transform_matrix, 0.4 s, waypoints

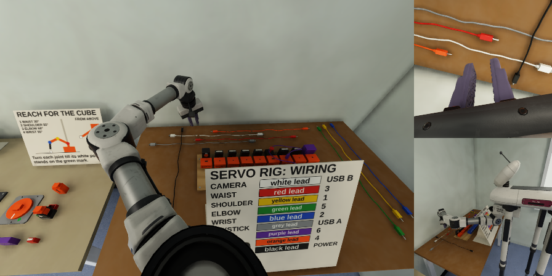R 874 37 943, 9 -14 -99, -40 90 -17, 21. Base. Camera 250 -3 1477, 69 -3 -72, -4 -100 0
matrix: -0.913 -0.398 0.093 0.874 -0.408 0.902 -0.140 0.037 -0.028 -0.166 -0.986 0.943; gripper: 0.021
base: 0.000 0.000 0.000

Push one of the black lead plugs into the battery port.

matrix: -0.959 -0.206 0.195 0.941 -0.219 0.975 -0.048 0.104 -0.180 -0.089 -0.980 0.918
